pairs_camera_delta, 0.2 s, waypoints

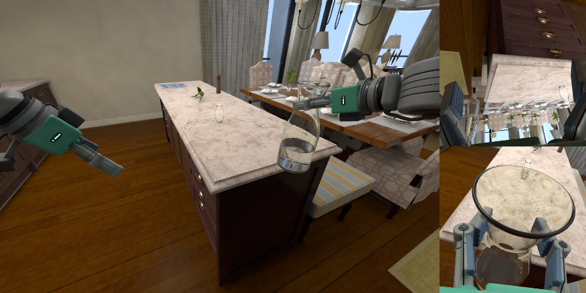R 229 -114 445, -47 -11 88, 87 -25 43, 54. L -254 31 372, 34 52 78, -77 -32 55, 116. Base. Head 0 30. Camera 407, 0 -86 -50

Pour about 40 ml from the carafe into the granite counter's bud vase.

R: position x=+1 y=-1 z=-1 rotation rx=+0.1 ry=+0.0 rz=+0.0 grip=-10 | L: position x=+0 y=+0 z=-1 rotation rx=+0.1 ry=+0.0 rz=+0.0 | base forward=+24 left=+50 turn_left=-2.8
